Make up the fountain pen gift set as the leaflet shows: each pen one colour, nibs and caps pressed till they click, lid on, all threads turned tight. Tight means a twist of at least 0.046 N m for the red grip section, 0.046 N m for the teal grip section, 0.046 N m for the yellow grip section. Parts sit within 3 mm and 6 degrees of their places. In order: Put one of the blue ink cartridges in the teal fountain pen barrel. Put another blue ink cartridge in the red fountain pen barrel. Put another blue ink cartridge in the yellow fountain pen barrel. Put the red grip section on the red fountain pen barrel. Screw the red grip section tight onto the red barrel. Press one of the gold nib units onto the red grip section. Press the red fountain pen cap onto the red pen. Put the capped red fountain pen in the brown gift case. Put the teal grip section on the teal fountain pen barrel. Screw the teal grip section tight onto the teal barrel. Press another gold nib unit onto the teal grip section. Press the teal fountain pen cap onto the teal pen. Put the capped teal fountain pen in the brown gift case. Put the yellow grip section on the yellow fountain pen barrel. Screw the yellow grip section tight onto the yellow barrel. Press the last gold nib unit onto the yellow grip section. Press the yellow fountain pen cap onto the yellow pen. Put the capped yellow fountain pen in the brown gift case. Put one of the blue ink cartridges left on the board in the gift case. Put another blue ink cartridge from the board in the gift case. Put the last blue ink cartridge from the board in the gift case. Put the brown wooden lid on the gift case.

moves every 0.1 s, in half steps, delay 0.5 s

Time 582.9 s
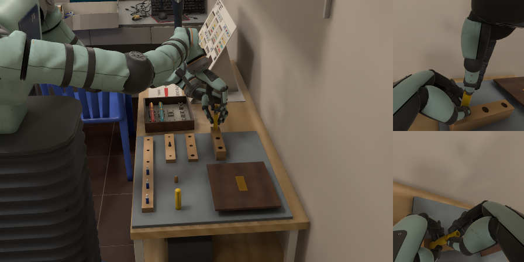C530 R511643531500600500580500440003t512531604i520546605m505545605e461595476 L510654532507557418400500491006t513470604i520451606m505452605e413643584

R497496497500496500500m500499500 Lt501493498m500503499
R497496497500482500500t501502500i500498500 Lt500497499i499502499m500501499
R497496497500444500500t500499500i500501500m500501500 Lt500501500i500499500m500499500
R497496497501408502500i500501500 Li500499500m500499500
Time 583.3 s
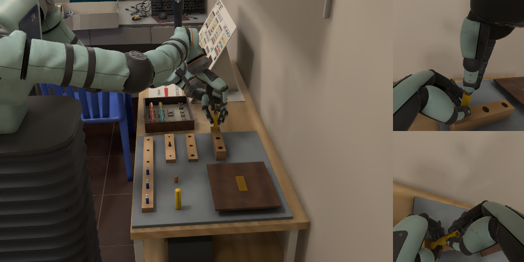C530 R511643531500600500580500440002t512530604i520546605m505544605e461595477 L510654532507557418400500491006t513470604i520450606m505452605e413643584

R498498494501392502500t500498500i500502500m500503500e522500400 Lt500502500i500498500m500498500
R498498494501388502500t500498500i500502500m500503500 Lt500502500i500498500m500498500
R497496497501386502500t500495499i500505499m500506500 Lt500504500i500496500m500496500
R497498497501386502500t500496500i500505499m500507500 Li500497500
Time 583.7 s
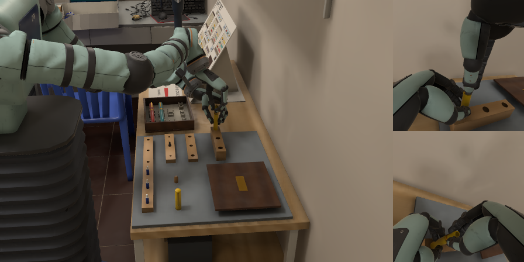C530 R511643531500600499587500451003t512530604i520547606m505544605e463596470 L510654532507557418400500491007t512470604i520450606m505451605e413643584

R497496497501386502500t500498500 Lt500502500
R500496497503388500500i500502500
R503496497503388500500 Lm500499500
R502496499501390502500 Lt500501500
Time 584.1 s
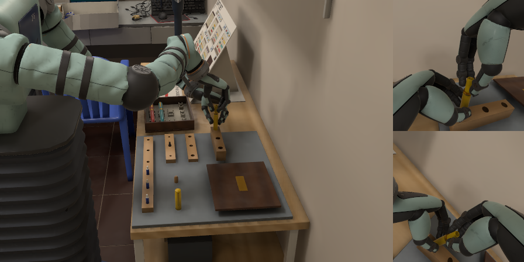C530 R510643531499600499595501530008t512528604i520549606m505547605e466596451 L510654532507557418400500491012t512473604i520448606m505449605e413642584

R498496501503400503500
R498496501501414502500
R497496500500430500500
R494496500500460500500
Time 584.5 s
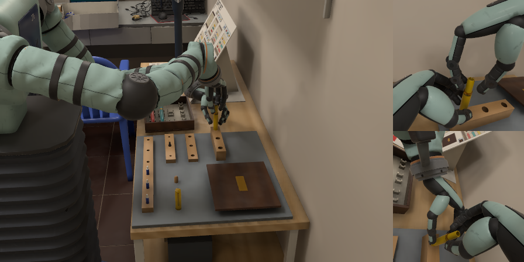C530 R511643530501600498539502592016t512525604i520554605m505553605e466596447 L510654532507557419400500491017t512475604i520445606m505446605e413643584

hold
hold
hold
hold
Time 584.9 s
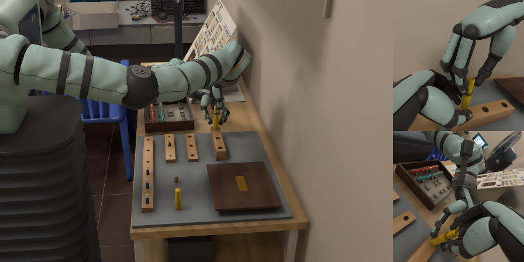C530 R511643530500600500468500595016t512525604i520554605m505553605e465593466 L510654532507557419400500491018t512476604i520445606m505446605e413643584

hold
R495498497
hold
hold
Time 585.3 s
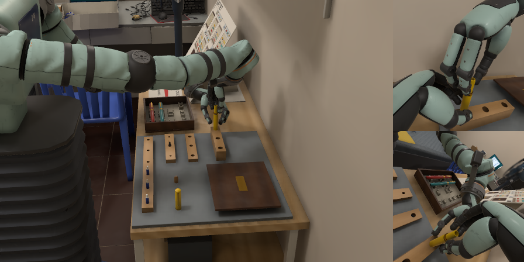C530 R511643531500600500458500591016t512525604i520554605m505553605e464592470 L510654532507557418400500491018t512476604i520445606m505446605e413643584

R496496495500502500500t500501500 Li500502499m500501500
R495496497500504500500t500505500i500496500m501496500 Lt500496500i500506499m500504500
R496496498500506500500 Li500505500
R497496497500514500500i500495500 Lm500505500
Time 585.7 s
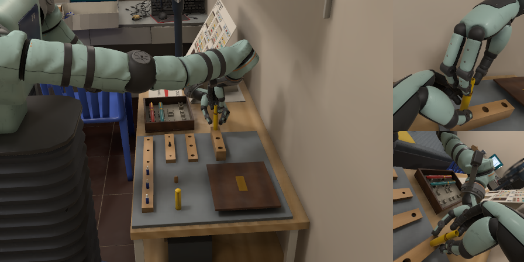C530 R511643531500600500458500591016t512525604i520554605m505553605e464592469 L510654532507557418400500491018t512476604i520445606m505446605e413643584

R497498497500550500500t500504500i500495500m500496500 Lt500496500i500504500m500505500
R497498497500586500500t501503499i500499500m500499500 Li500505500m500505500
R495496497502602499500t501507498i499498499m499498499 Lt501500500i500501500m500503500
R495496497502608499500t502510496i499496498m499497498 Lt501497499i499502499m500501499
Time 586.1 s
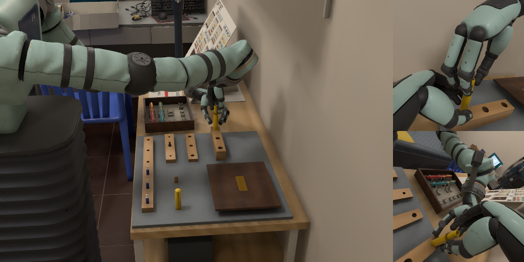C530 R511643530500600500460501591012t512527604i520552605m505552605e465593467 L510654532507557418400500491014t512475604i520448605m505448605e413643584

R494498500502610499500t502508497 Lt501493498i498504498m499503498
R494498502503612500500t502508497i499494498m500497499 Lt502489497i498506498m499505497
R497496503502612499500t502506498
R498496501500614497500 Lt502490497i499506498m500506498
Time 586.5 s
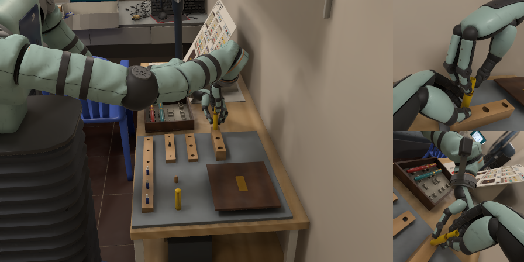C530 R511643530500600498505502600005t512531604i520549605m506548605e466596449 L510654532507557418400500491008t512472605i521451606m506452606e413642584

R500496500500614497500 Li499507498
R500494500500614497500e490498593
R498494501499614498500
R498494501497610500500
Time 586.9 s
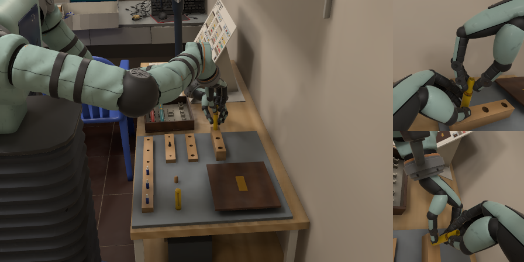C530 R510644530499600499578502562001t512534603i520549605m505546603e467593448 L510654532507557418400500491007t512471604i520451606m505452605e413642584

R496496498497574500500
R495496497
R496494495497506500500m500500501
Rt503504499i499497499
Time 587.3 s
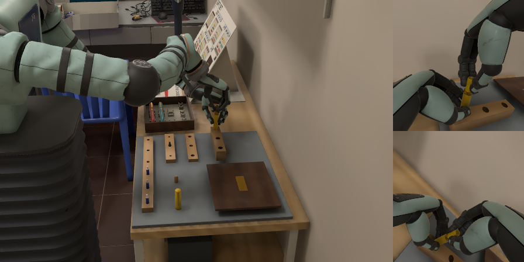C530 R511643531499600501598501480001t511533603i520548605m505546603e465593466 L511654532507557419400500491006t512470604i520450606m505452606e413642584

R497496497
Ri499496499m500499499 Lt500492497
Rt503505499
R497496497500498500500t502503499i499497499 Lt500495498i499505498m500504498
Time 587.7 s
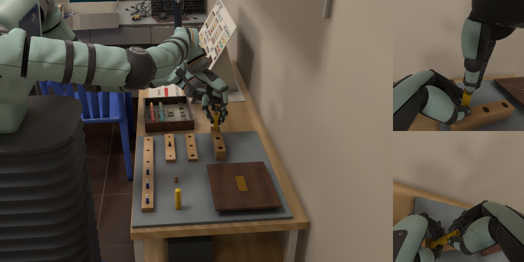C530 R511643531499600500580501440001t511533603i520548605m505546603e462593476 L510654532507557418400500491006t513470604i520450606m505452606e413642584

R497496497500492500500t500501500i500499500m500500501 Lt500499500i500501500m500501500
R497496497500472500500t500499500i500501500m500501501 Lt501501500i500499500m500499500
R499496496500432500500t500499500i500502500m500502501e522500431 Lt501501500i500498500m500498500
R499498496501400502500t500498499i500503499m500503500 Lt500502500i500498500m500498500
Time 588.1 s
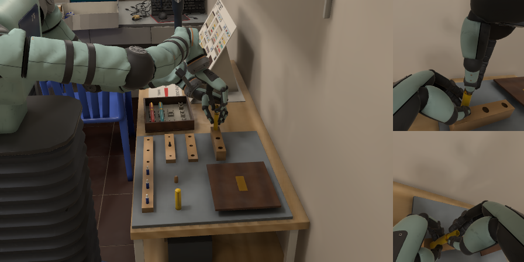C530 R511643531499600499580500440002t512532604i520548605m505545604e462593477 L510654532507557418400500491006t512470604i520451606m505452606e413642584

R496498495501390502500t500498500i500503500m500504500 Lt500503500i500497500m500497500
R496496495501388502500t500497500i500503500m500504500 Lt500504500i499496500m500496500
R497498497501386502500m500504500 Lt500502500m500496500
R499498498501386502500t501497500m500504500 Li500498499
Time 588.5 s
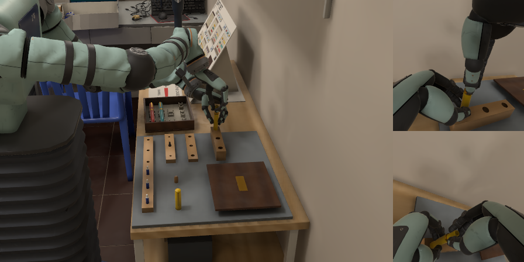C530 R511643531500600499589500455004t512531604i520549606m505546604e464593469 L510654532507557418400500491009t512471604i520449606m506450606e413642584

R499496498501388502500m500503501 Lt500501500
R500496497503388503500t501498501 Li501500499
R502496499503388503500 Lm500500499
R500496500504392502500 Li500501500
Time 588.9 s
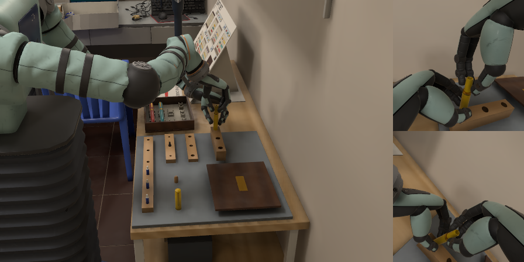C530 R510643530500600498593501537010t512529604i520552605m505550604e467594449 L510654532507557418400500491015t513474604i520446606m506447606e413643584

R498496501504404502500t500499500
R498496501501414502500
R496496501500438500500
R493496501500472500500
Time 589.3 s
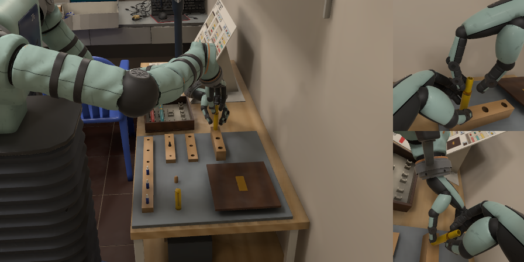C530 R511644530500600497532502595015t513526604i520553605m505553605e466595448 L510654532507558419400500491018t513475604i520445605m506445606e413643584

R495496497499494498500
R496496495
hold
Rt500501500m500499500 Lt500501500
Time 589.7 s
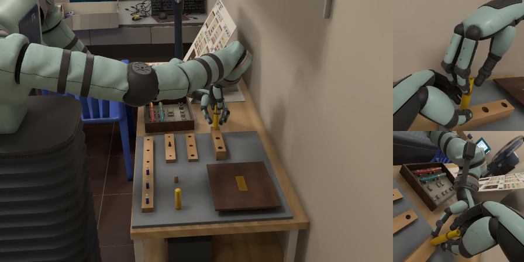C530 R511643530500600501464499593016t513525604i520553605m505553605e465593467 L510654532507557419400500491017t513475604i520446605m506445605e413643584

R497496500500502500500t500505500i500495500m500495500 Lt500497500i500505500m500504500
R497496500500504500500
R497496497500506500500t500505500i500495500m500495500 Li500505500m500504500
R496496495500508500500t500501500i500499500m500499500 L499496498t500497500i500505500m500505500
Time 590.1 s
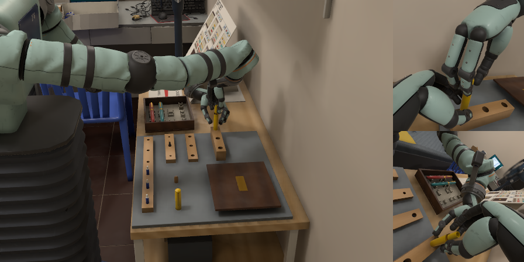C530 R511643530500600500457500590016t513525604i520553605m505553605e464592469 L510654532507557418400500491017t513475604i520446605m506445605e413643584

R496496495500532500500t500505499i499498499m500498499 Lt500497501i500501500
R496498495500570500500t501507497i499497498m500497498 Lt500499500m500505500
R495498497500592500500t501506498i499497499e509506403 Lt500501500i500501499m500501500
R495496497502602499500t501505498i499497499 Lt500496499i499505499m499502499
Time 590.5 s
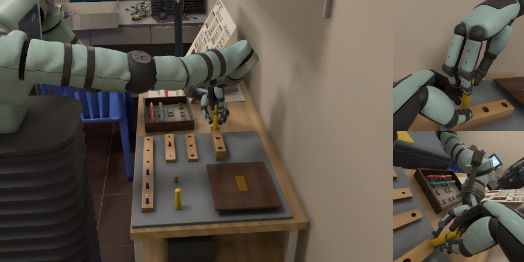C530 R511643531500600500459500591008t513529604i520549605m505549605e465592468 L510654532507557418400500491012t513473604i520449605m506448605e413643584

R494496500502606499500t501506498i499496499m500498499 Lt501492497i499507498m499503498
R493498501503606500500t502507498i499495498m500498499 Lt501489497i499508498m499505498
R496496501503606500500 Lm500505498
R498496501502610499500t502507498m500497499 L497498500
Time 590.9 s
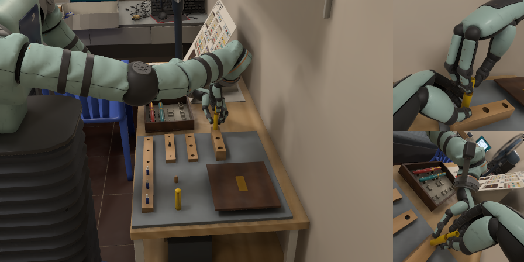C530 R511643530500600498495502600004t512532604i520548605m505547604e466595451 L511654532507557418400500491009t513472605i520450606m506452606e413642584

R498496501500612497500 Li498507498
R498496501499614498500i499495499
R500496500499614498500
R500496500499614498500
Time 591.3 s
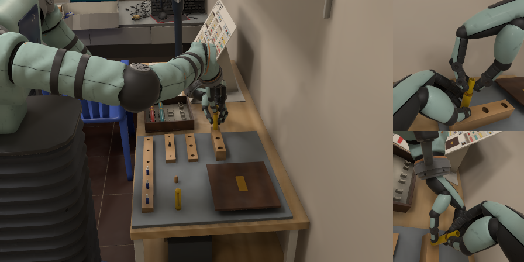C530 R510644530499600499569501572002t512532603i520548605m505546604e468589446 L510654532507557418400500491006t512471604i521452606m505452605e413642584

R497496500497602500500t502509497
R494494500497560500500
hold
Rt503507498m500499500
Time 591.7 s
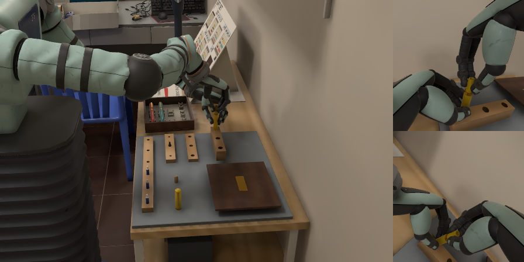C530 R510644531499600501600501495002t512532604i520548605m505545604e466589462 L510654532507557419400500491006t512471604i521451606m505452605e413642584

R498496494t503505499i499496499
hold
hold
R497496500500498500500t501503499i500498499m500499500 Lt501496499i499504499m500502499
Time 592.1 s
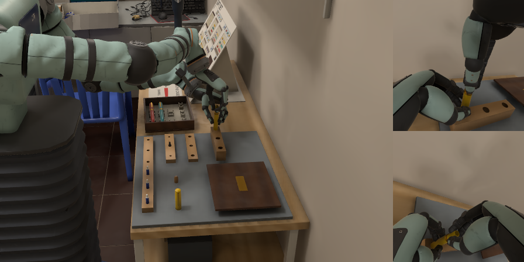C530 R510643531499600501580501440002t512532604i520547605m505545604e463589476 L510654532507557418400500491006t513470604i521451606m505452605e413642584

R497496497500492500500t500501500i500501500m500501500 Lt500501500i500499500m500499500
R499496496500460500500t500499500
R499498496500420500500t500498500i500502500m500502500 Lt500502500i500498500m500498500
R496498495500396500500i500502500m500503500e523502404 Lt500502500i500498500m500498500
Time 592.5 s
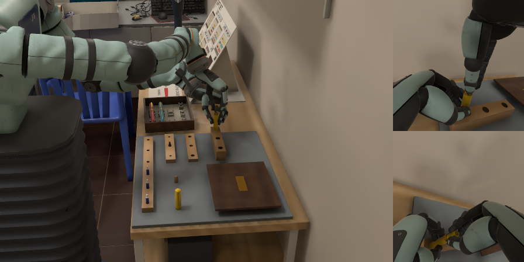C530 R510643531499600500580501440003t512532604i520547605m505546604e463589476 L510654532507557418400500491006t512470604i521451606m505452605e413642584

R496498495501388502500t500497500i500504500m500504500 Lt500504500i500497500m500497500
R497498497501386502500t500497500m500504500 Li499495499m500495500
R497498497501386502500t500497500i500503500m500504501 Li499497499m500496500
R497496497501388502500 Lm500498500
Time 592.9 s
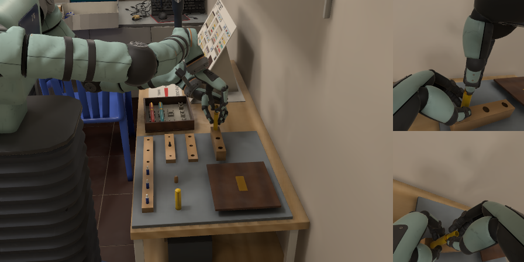C530 R511643531499600500592500460005t512530604i520549606m505546604e465590467 L510654532507557418400500491009t513472604i521449606m506450605e413643584

R499496498501390502500t500498500m500502501
R502496499503390500500
R502496499503390500500m500501500
R500496500503394503500
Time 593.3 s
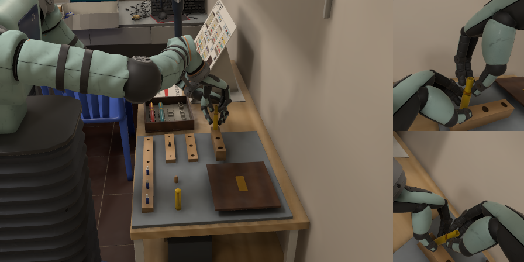C530 R510643530499600499591501542012t512527604i520552606m505550604e467590448 L510654532507557418400500491016t512475604i520446606m506447605e413643584

R498496501503406503500
R498496501501416502500 L497496500
R494496500500444500500
hold
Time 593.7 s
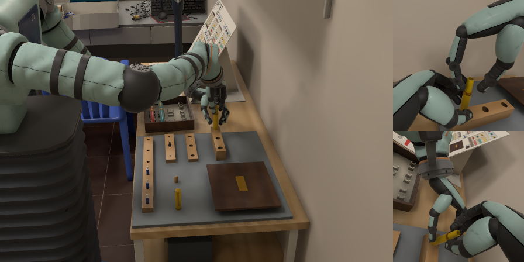C530 R511643530501600498529502596015t512526604i520553606m505553605e467593448 L510654532507558419400500491018t512476604i520445605m506445605e413643584

hold
hold
R497498497500500500500
hold
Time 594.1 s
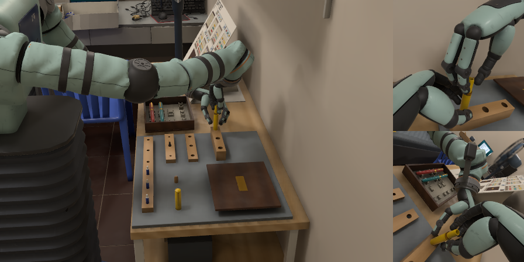C530 R511643530500600500461500592016t512525604i520554606m505553605e465592468 L510654532507557418400500491018t512476604i520445605m506445605e413643584

Rt501504500i500495500m500495500 Lt500496500i500505500m500505500
R496496498500502500500t501505500i500494500
R496496498500506500500i500494500m500495500 L499496498t500496500i500506500m500506500
R496496495500508500500t500504500m500497500 Lt500496501i500506500m500506500
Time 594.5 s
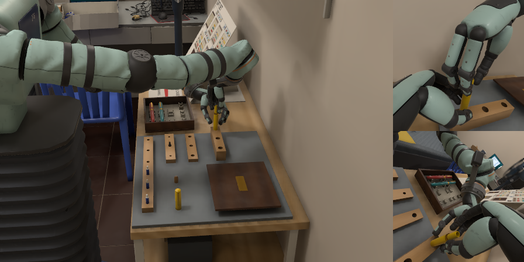C530 R511643530500600500458500591016t512525604i520553606m505553605e464591469 L510654532507557419400500491018t512476604i520445605m506445605e413643584

R496496495500524500500t500503499i500497499m500498499 Li500506500m500506500
R497496497499560498500t501506498i499496498m500497498 Lt500498499i500502499m500501499
R495498497500590497500t501507497i499495498m500497498 Lt501494497i499503498m499502498
R495498497502604499500t501508497m500497498e508486414 Lt501490495i498505497m499504496
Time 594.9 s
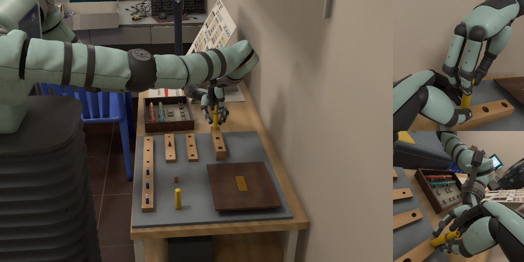C530 R511643531500600500459500591008t513529604i520549606m505549605e465592468 L510654532507557418400500491011t513473604i520449606m506449606e413643584

R495496497503606500500i499495498m500497499
R494496500503604500500t502507498 Lt502490497i499506498m500506498
R494496502502602499500i498494498
R497496503502606499500
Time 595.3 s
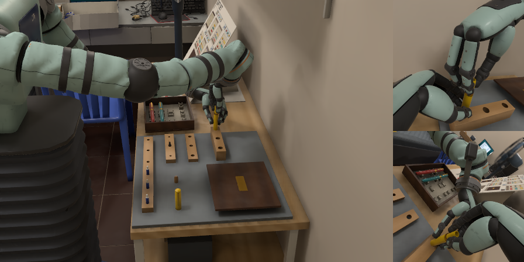C530 R511643530501600498491502600003t512531604i520547605m505546604e466594452 L511654532507557418400500491008t512472605i521451606m506452606e413642584

R500496503502610499500t503508498
R500496500500612497500
R498496501499614498500
R498496501499614498500e482494608
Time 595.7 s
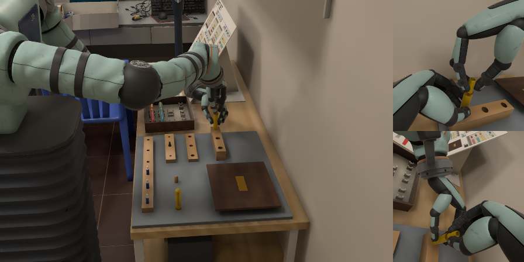C530 R510643530499600498565502576002t512532603i520547605m505545604e468587446 L510654532507558419400500491006t512471604i520451605m505452605e413642584

R497496500497610500500
R496494498497574500500
R496494498497528500500
Rt502507498
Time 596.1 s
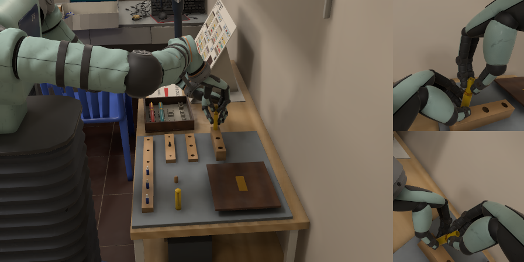C530 R511643530499600501600501502002t512532604i520547605m505545604e467587461 L511654532507558419400500491006t513471604i520451605m506452605e413642584

Rt502505499i499496499m500499500
hold
Rt502505498
R496498498500498500500t501503499i500497499 Lt500495499i499504499m500503499
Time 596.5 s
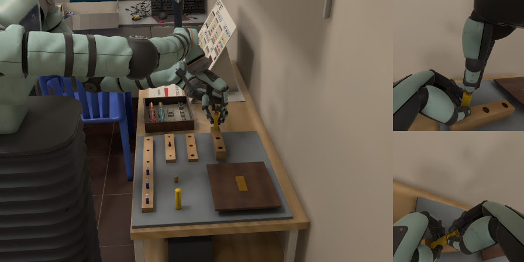C530 R511643531499600500581501441002t512532604i520547605m505545604e463586476 L511654532507557418400500491006t513470604i520451606m506452606e413643584

R497498497500494500500t500501500i500499500m500500499 Lt500499500i500501500m500501500
R497496497500474500500t500499500i500501500m500501500 Lt500501500i500499500m500499500
R497496497500432500500t500499500i499502500m500502500 Lt500501500i500498500m500498500
R499498496500400500500t500498499i499502499m500503500 Lt500502500i500498500m500498500
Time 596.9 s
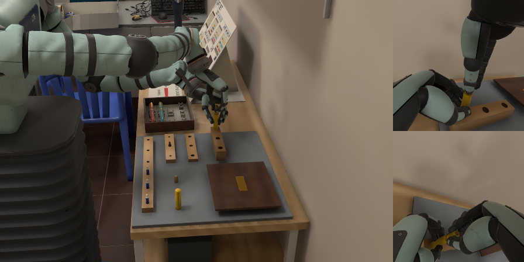C530 R511643531499600500580501440002t512532604i520547606m505545604e463586476 L510654532507557419400500491006t513470604i520451605m506452606e413643584

R498498494501390502500t500497500i500503500m500503500e518504401 Lt500503500i500497500m500497500
R496496495501386502500t500495500i500505500m500506501 Lt500503500i500497500m500496500
R497496497501386502500 Lt500501500
R499498498503388500500m500504501 L497498500t500501500m500497500
